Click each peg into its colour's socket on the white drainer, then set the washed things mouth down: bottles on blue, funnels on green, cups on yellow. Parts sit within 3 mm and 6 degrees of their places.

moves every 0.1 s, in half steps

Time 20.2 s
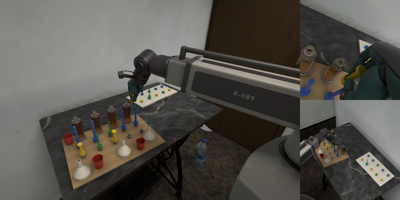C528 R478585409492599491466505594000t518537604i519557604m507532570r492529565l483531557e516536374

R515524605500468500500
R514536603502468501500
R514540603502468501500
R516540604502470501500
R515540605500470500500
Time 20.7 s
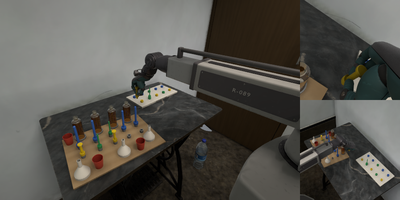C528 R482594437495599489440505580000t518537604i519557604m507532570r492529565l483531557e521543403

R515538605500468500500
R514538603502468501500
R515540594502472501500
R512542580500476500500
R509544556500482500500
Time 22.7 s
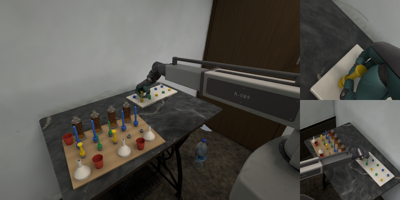C528 R486614466498599486418507557000t518537604i519557603m507532570r492529565l483531557e525560439

hold
hold
R501512503t500504498i501494497r499500498
R501520503
R500524500
R500528500
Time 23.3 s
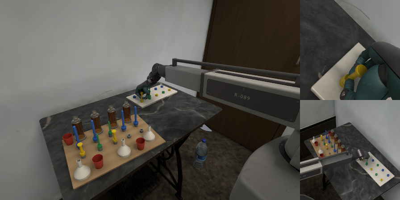C528 R486617466498599487418506557000t518537603i519557602m507532570r492529564l483531557e525562439

R502524501
R500520500i501495499r500500499
R500512500t500501500i500498500l500499500
R500502500t500499500i500500501r499500500l501500500
R500496500t500499500r499500500l500501500
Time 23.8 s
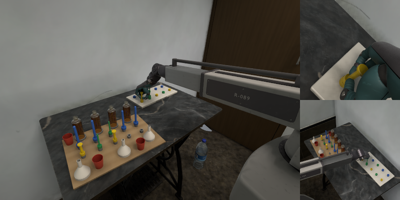C528 R486617466499599486418507557000t518537603i519558602m507532570r492529565l483531556e525562439

R500492500t500498500i500501500r500501500l500501500
R502492501i500501500r501500500
Rt500496502i499502500
R502496501t500493501i499507501m500500505r500500503l500499504
R502496501t500491502i498511502m500501507r499501507l500499509
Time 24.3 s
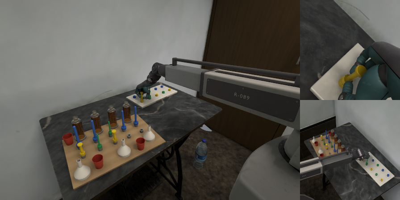C528 R486615466499599486418507557003t518531604i518564604m507533573r492529567l483531558e525561439

Ri499508502m500503514r499501506l500500506
Rt499497500m500503509l500501508
R501498503m500503506r500501503l500501505
R503488507t500500499m500501503r500501503l500501504
R506472509r500501503
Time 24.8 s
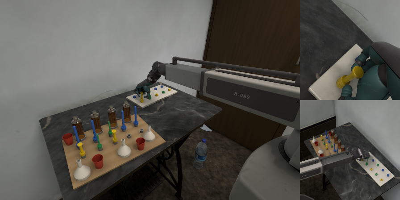C528 R487613467499599486418507557012t517526604i518570605m507536585r492531575l482532567e525560439

R505442503r500501503l500501502
R501420491500502500500m500500502l500501502
R490426457500512500500l500501502
R480448425500520500500l500500503
R474468404500524500500l500500501
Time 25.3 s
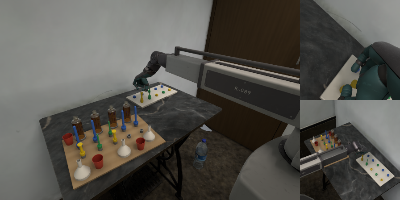C528 R484597456497599487424506565012t517526604i518570605m507536587r492532578l482532570e524546429

R474478397500526500500l500500501
R472482393500526500500
R473482396500526500500
R473482396500526500500
R472482398500526500500
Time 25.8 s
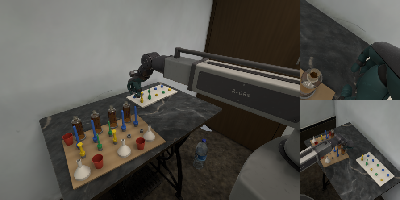C528 R476592427494599489443506582012t517526604i518570605m507536587r492532578l482532570e517541398

R472486398500526500500
R473490396500526500500
R473494396498526499500
R471498395498526499500
R472508398500526500500
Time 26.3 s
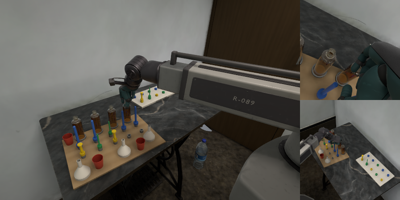C528 R468590398492599492465505593012t517526604i518570605m507536587r492532578l482532570e508540368

R474520401499524502500
R476540413499522502500
R479558426498518499500
R485558447498514499500
R490550465498510499500
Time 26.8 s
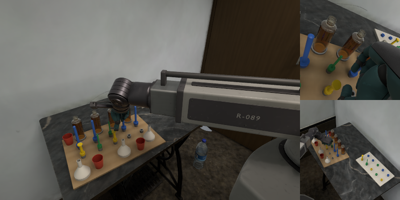C528 R462602378491599493482505598012t517526604i518570605m507536587r492532578l482532570e500549348

R497528483
hold
hold
R501500503
R501504503
R500524500
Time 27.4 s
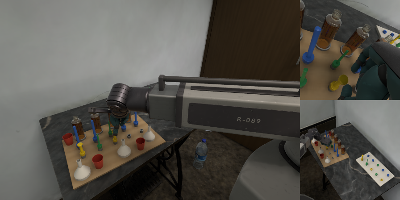C528 R462605376491599493483505598012t517526604i518570605m507536587r492532578l482532570e499552346

R500544500t500502500i500498500
R500548500t500505500i500495499
R499542502t500502500i500498499m500500499r500499499
R494532501t500499500i500499500m500501500r499500500
R493524500t500502500i500498500
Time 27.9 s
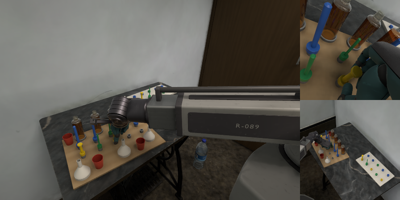C528 R461616376491599493483505598008t518529604i518567605m507536586r491531578l482532570e498561345

R494512501t500500499m499500500r500500499
Rt500499500i500499500r500499500
Rt500500501
Rt500502500i500497499m500500499r500499499l501500500
Rt500501500i500499500m500500501r500500499l501500501
Rt500503500i501496500
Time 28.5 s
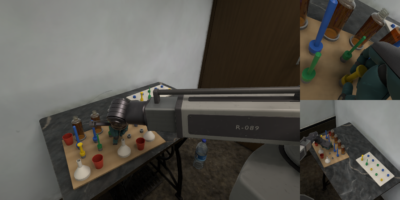C528 R461618376491599493483505598005t517530604i518564605m506536586r491531578l482532570e498562345

Rt500505500i501496499l500500501
Ri501495499
Ri500495499
Rt500502500i500496499
Rt500502500i500496499
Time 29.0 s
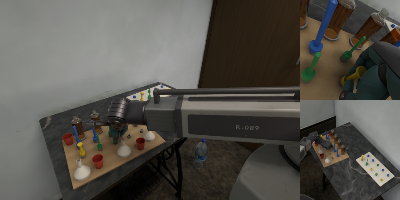C528 R461618376491599493483505598000t517535604i519558604m506536587r491531578l481532570e498562345

Rt500500499i500499499m500500499l501500500
Rt501502498i501497498m500499496r500499496l501500497
Ri501496498m501498496l502499496
Rt500505498i501495498m501498496r500499496
Rm500498496r500499496l502500496
